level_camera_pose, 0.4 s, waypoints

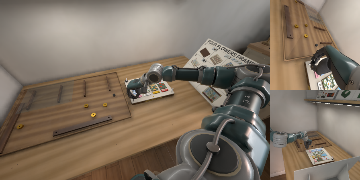R -9 493 417, -1 100 -1, -92 0 40, 10, tips 16 34 124, 24 60 125, 6 57 125, -10 42 56, -22 42 51. Base. Head -38 46. Camera 560, 0 72 69, 100 0 0
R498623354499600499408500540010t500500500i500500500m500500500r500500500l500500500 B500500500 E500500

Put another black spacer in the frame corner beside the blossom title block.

R498629354499600499408500540000t501509497i499494498m499496498l501500500
